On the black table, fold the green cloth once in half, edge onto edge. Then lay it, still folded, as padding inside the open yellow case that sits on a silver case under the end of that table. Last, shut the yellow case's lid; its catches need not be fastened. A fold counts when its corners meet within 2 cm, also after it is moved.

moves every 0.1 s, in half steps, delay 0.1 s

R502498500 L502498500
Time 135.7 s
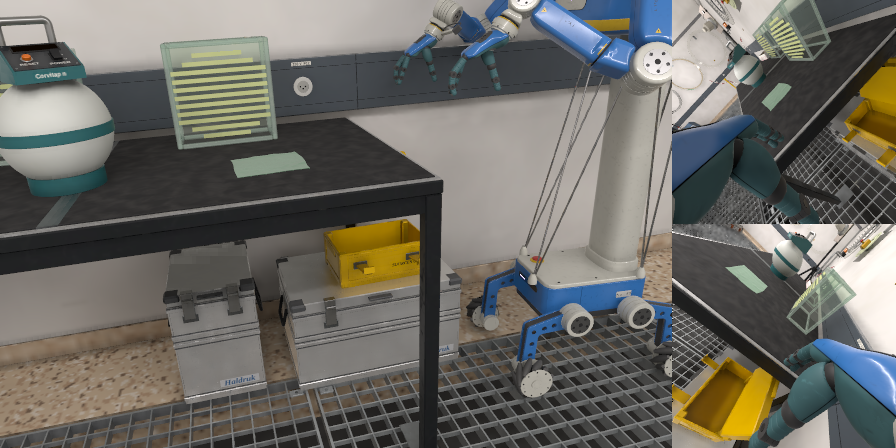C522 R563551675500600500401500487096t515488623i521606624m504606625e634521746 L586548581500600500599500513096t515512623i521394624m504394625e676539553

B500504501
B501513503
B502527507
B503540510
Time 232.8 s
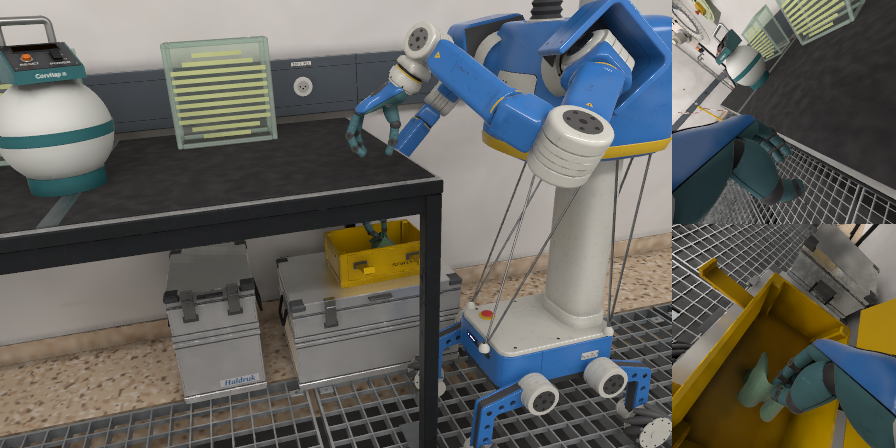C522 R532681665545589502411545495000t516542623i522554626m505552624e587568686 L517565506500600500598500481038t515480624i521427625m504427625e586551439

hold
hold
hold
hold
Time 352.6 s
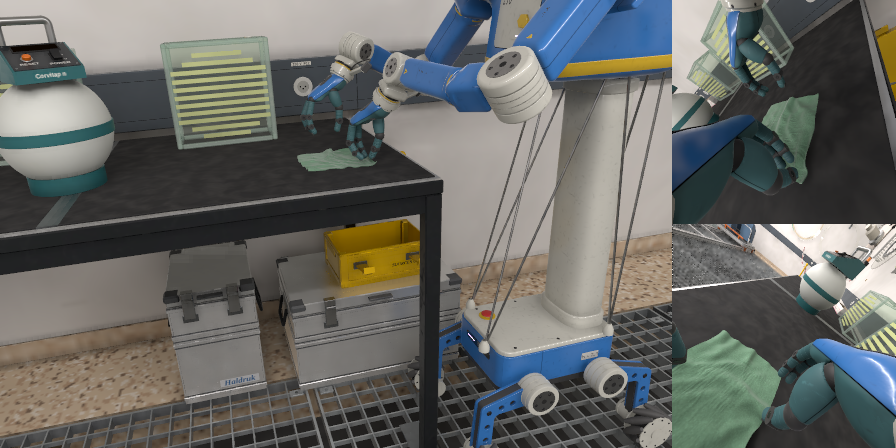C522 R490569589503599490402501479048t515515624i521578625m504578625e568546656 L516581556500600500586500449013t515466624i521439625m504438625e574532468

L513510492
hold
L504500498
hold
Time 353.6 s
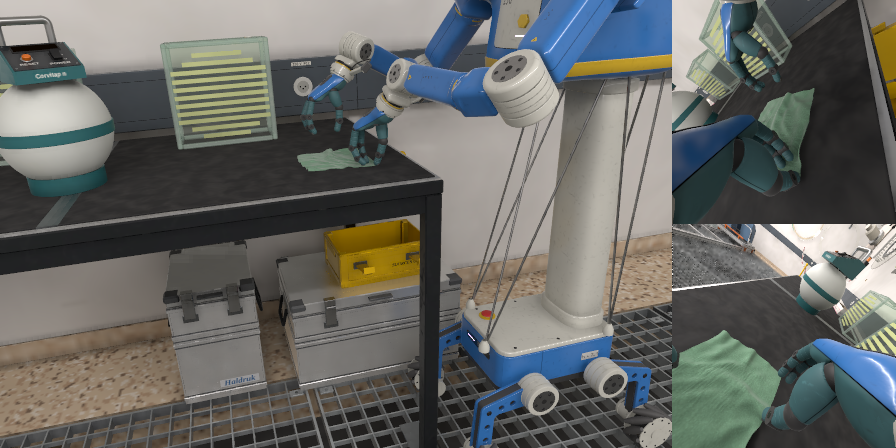C522 R490569589503599490402500479048t515515624i521578625m504578625e568546656 L518583555500600501586501448016t515468624i521438625m504438625e576533467

hold
hold
Lt501501500
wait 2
Lt501496499i500502499m500501500
L504504498t501488497i500507498m500503499
Lt502481494i500511496m500505498
L502502500t502482493i499511496m500505498
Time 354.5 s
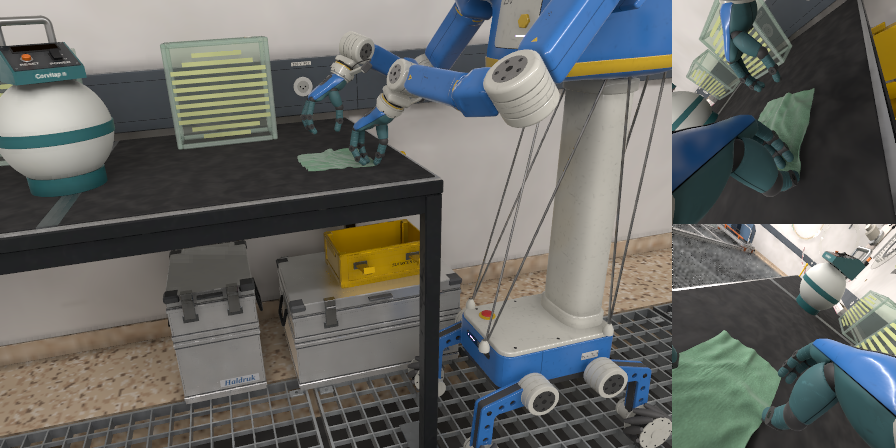C522 R490569589503599490402501479048t515515624i521578625m504578625e568546656 L518583555500600501586500448006t515462623i521442624m504440624e576533467

Lt502485493i499510496m500505498
L502500500t502488495
L504502498i500509496m500503499
Li500509497m500502500
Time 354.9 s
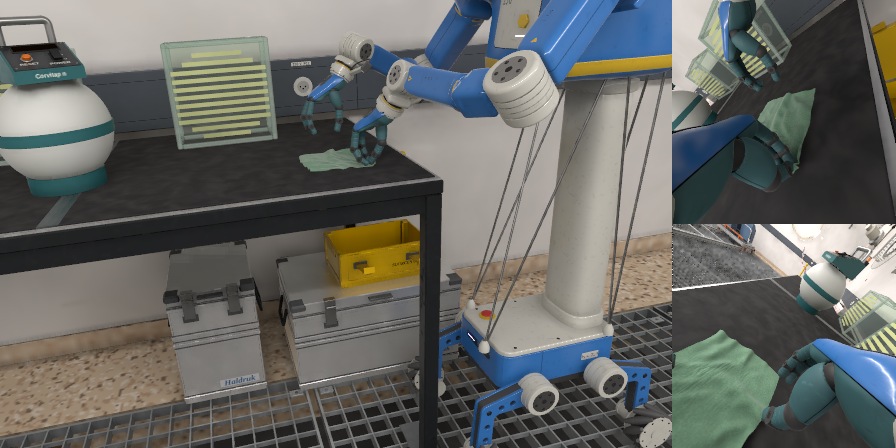C522 R490569589503599490402501479048t515515624i521578625m504578625e568546656 L518584555500600501586500448000t515453620i521446623m504445622e576533467

Lt503492497
L502504500t502494498i499507498
Lt502496499i499505499m500500501
Lt502499500i499503500m500499501
Lt501500500i500501500m500498501
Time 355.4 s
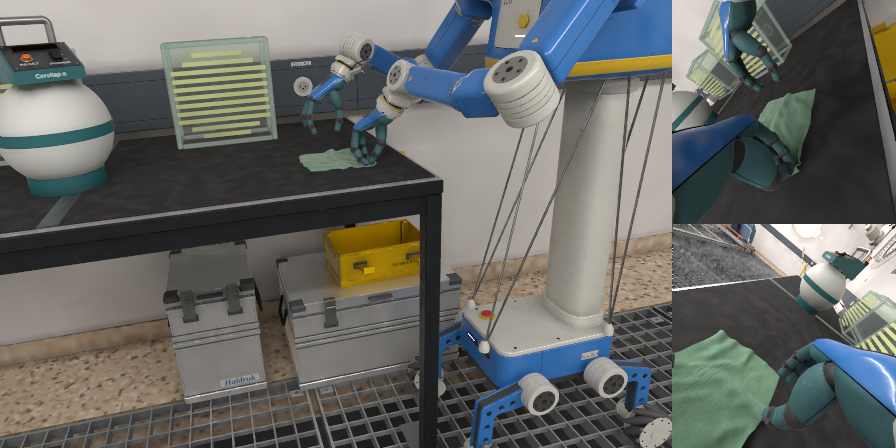C522 R490569589503599490402500479048t515515624i521578625m504578625e568546656 L518584555500600501586501448000t515455621i521447623m504446623e576533467

L502504498t501502501i500500501m500498501
L502502498t501503502i500499501
Lt501503502i500498501m500498502
L504504498498500500500t501503501i500497501
hold
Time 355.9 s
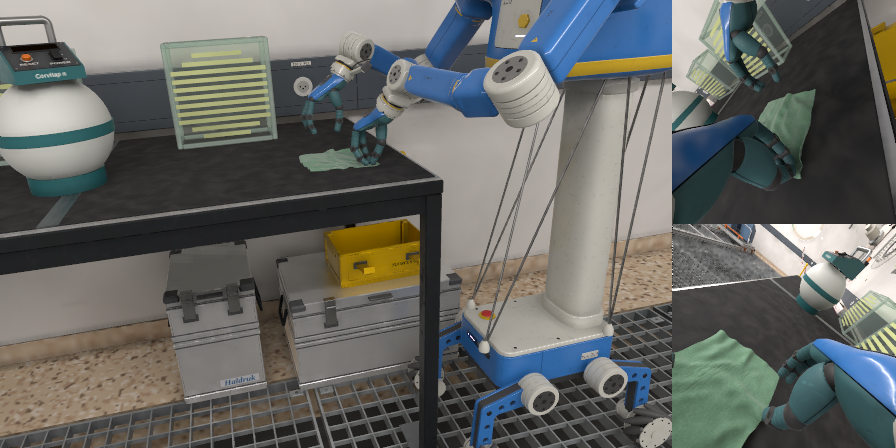C522 R490569589503599490402501479048t515515624i521578625m504578625e568546656 L518583555500600501586501448000t514458623i521446624m504445624e576533467

Lt501503501
hold
hold
L502490498t500503501
R502498498 L502474498
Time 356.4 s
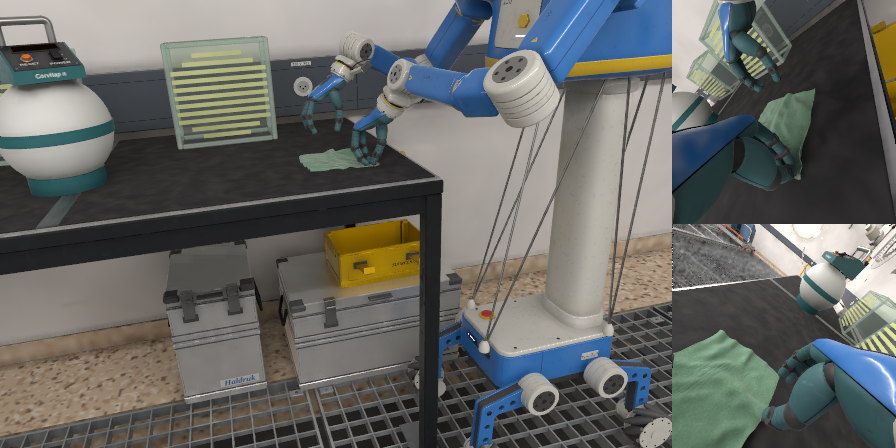C522 R490569589503599490402500479048t515515624i521578625m504578625e568546656 L518583555500600500586500448000t515460623i521445625m504444625e576533467

R504498498 L496462498502496500500t500503501i500498501m500498501
R506496497 L492462499502490500500t500506500i500495500m500495500
L484470498502480500500t500507500i500493500m500494500
R506496497500498502500 L477480497504472500500t500506500
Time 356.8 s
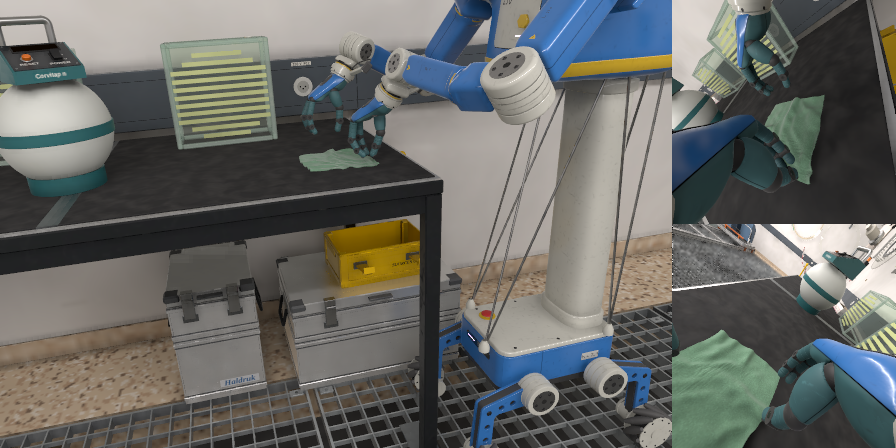C522 R490569589503599490402501479048t515515624i521578625m504578625e568546656 L516577555500600501589500455010t515465624i521440625m504440625e574532468

R504498498 L469486496506466499500t500508500i500493500m500494500
R504498498 L467486494506462499500i500494500m500494500
R504498498 L467484496506462499500t500508500i500493500m500493500
R506498497 L467484496506462499500m500495500
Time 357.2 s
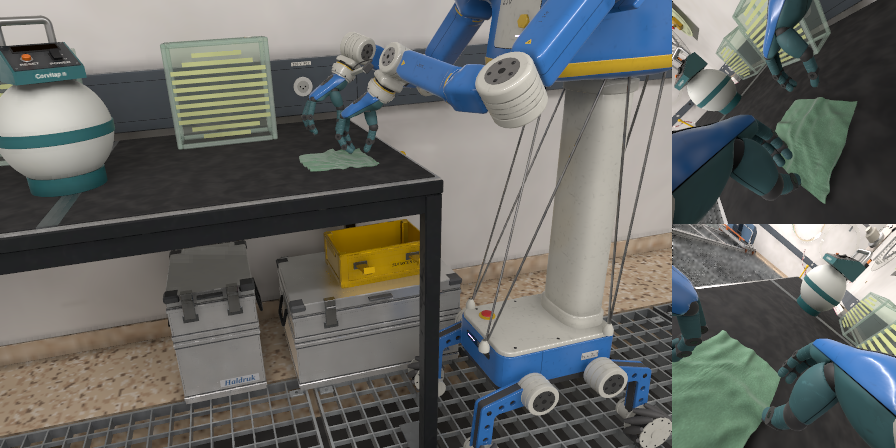C522 R491569588502599490402500478048t515515624i521578625m504578625e569546656 L509574554500600505598501479026t515473624i521432625m504432625e573535473

L467484494504460500500t501507500i500493500m500493500e485502530
R504498498 L469484496504462500500t501506500
L471484495504466500500t500506500i500494500m500494500
R504498498 L475488495504470500500t500506500i500495500m500495500
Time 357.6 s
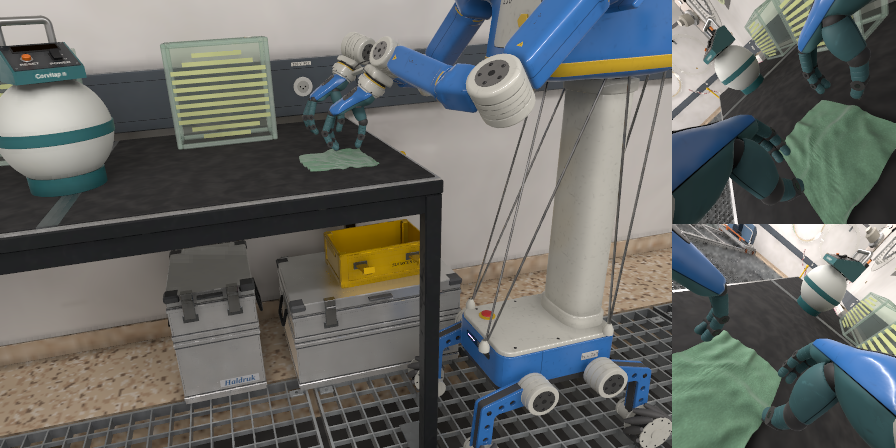C522 R491569588502599490402500478048t515515624i521578625m504578625e569546656 L502571554499600509600500505040t515481624i521425625m504425625e571535479

L481490496504478500500
R504496498500498500500 L490492497502486500500
L496494498502492500500
L500496498
